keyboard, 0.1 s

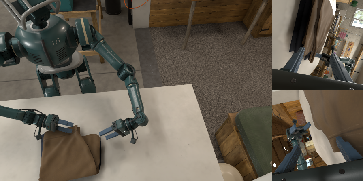R -349 995 461, 94 32 -13, -32 95 5, 83. L -160 987 415, -90 35 -27, -33 -94 -10, 60. Base. Camera 1086, 0 82 58, 100 0 0

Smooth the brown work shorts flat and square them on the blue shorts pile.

-
